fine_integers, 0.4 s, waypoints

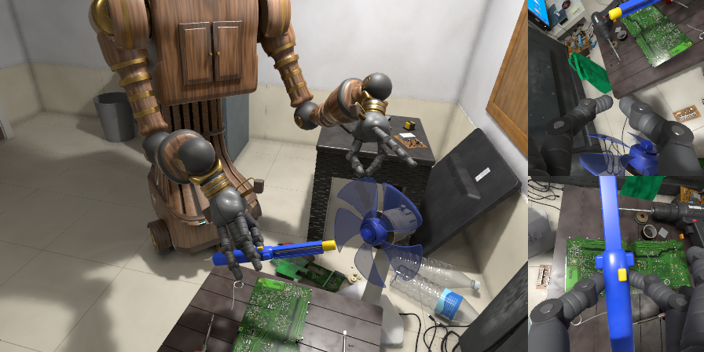R 646 -131 180, 60 29 -75, 67 -69 27, 18, tips 0 -18 144, 23 78 145, 0 18 146, -23 77 145. L 629 172 285, 54 -57 -62, -84 -27 -47, 6, tips 0 13 145, 23 -103 129, 0 -11 147, -23 -103 129. Camera 1121 -414 685, -73 45 -51, 51 86 3
64593,-13112,17989,-26601,-12234,-11092,1821,0,-1821,14406,2303,7796,14527,0,1771,14585,-2303,7747,14527,62883,17195,28537,20615,-18511,13300,568,0,1257,14495,2303,-10261,12907,0,-1081,14678,-2303,-10261,12907

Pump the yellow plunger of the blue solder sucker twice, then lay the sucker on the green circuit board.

66675,-9471,20288,-23944,-16055,-11248,324,0,1049,12925,2303,7787,14534,0,-2548,11890,-2303,7736,14535,62942,17059,28469,20612,-18512,13301,584,0,1274,14413,2303,-10295,12883,0,-1117,14692,-2303,-10295,12883
